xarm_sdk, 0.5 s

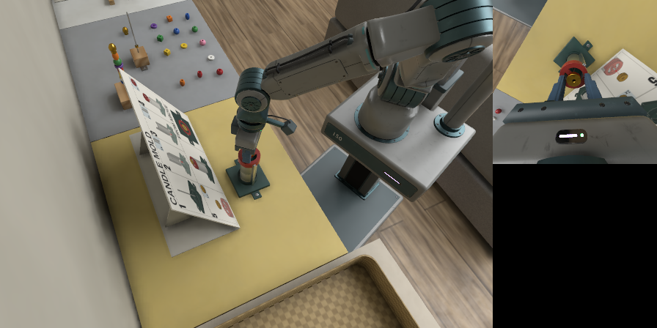R 465 -162 146, 0 0 -100, 86 50 0, 37. Camera 824 162 873, -38 -35 -85, -72 69 4
arm.set_servo_cartesian([464.5, -162.4, 146.5, 179.9, 0.1, 120.2])
arm.set_gripper_position(283)

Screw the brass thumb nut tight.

arm.set_servo_cartesian([464.0, -163.2, 146.9, 179.9, 0.2, 187.6])
